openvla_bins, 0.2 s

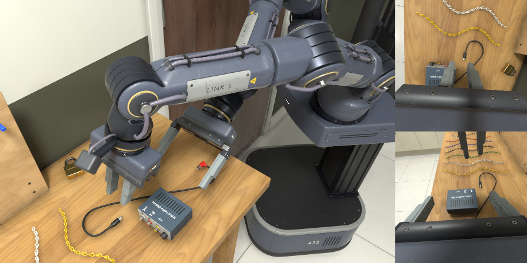R -33 73 665, -55 82 -17, -79 -43 44, 110. L -140 108 591, -24 75 62, -82 -50 29, 24. Camera 622, 1 -73 -69

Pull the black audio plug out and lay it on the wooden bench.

done
